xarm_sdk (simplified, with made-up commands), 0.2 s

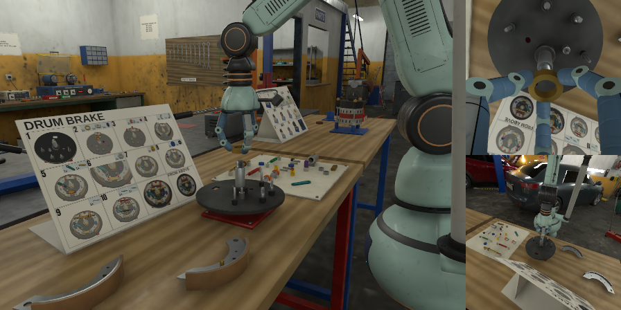R 383 88 170, 0 -1 -100, 17 99 -1, 33, tips 0 -21 146, 22 13 146, -23 13 146. Base. Camera -9 787 355, 49 -83 -25, -86 -51 -1
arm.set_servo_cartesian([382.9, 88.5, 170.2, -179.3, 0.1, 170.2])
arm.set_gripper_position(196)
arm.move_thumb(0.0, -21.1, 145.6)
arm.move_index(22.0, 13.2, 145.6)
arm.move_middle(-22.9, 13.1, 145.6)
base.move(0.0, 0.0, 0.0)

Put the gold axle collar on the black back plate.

arm.set_servo_cartesian([382.8, 89.6, 157.7, -179.7, -0.1, 170.2])
arm.set_gripper_position(107)
arm.move_thumb(0.0, -3.1, 136.7)
arm.move_index(-3.2, 0.2, 131.6)
arm.move_middle(2.4, -1.0, 131.4)
base.move(-0.2, -0.1, 0.0)
